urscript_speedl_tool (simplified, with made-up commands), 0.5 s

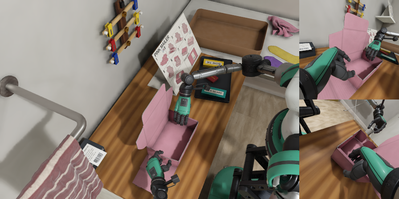R 142 1139 759, 1 100 -1, -23 -1 -97, 37, tips 15 21 124, 21 73 125, 4 73 125, -13 73 122, -28 75 109. L 29 1073 511, 46 58 67, 65 29 -70, 22, tips 15 -21 125, 15 -73 126, 6 -44 74, -10 -40 66, -21 -39 60. Base. Camera 1195, -3 79 62, 100 4 0

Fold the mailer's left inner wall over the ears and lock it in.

right: speedl(in_tool([-0.002, 0.000, 0.000, 0.00, -0.01, 0.00]), a=5)
right: rq_move(192)
right: set_thumb([0.001, 0.008, 0.000])
right: set_index([0.000, -0.011, 0.000])
right: set_middle([0.001, -0.011, 0.000])
right: set_ring([0.000, -0.014, 0.000])
right: set_little([0.000, -0.015, 0.000])
left: speedl(in_tool([-0.028, 0.010, -0.021, -0.32, -0.36, 0.48]), a=5)
left: rq_move(197)
left: set_thumb([0.000, 0.000, 0.000])
left: set_index([0.000, 0.000, 0.000])
left: set_middle([0.000, 0.000, 0.000])
left: set_ring([0.000, 0.000, 0.000])
left: set_little([0.000, 0.000, 0.000])
set_base([0.000, 0.000, 0.000])
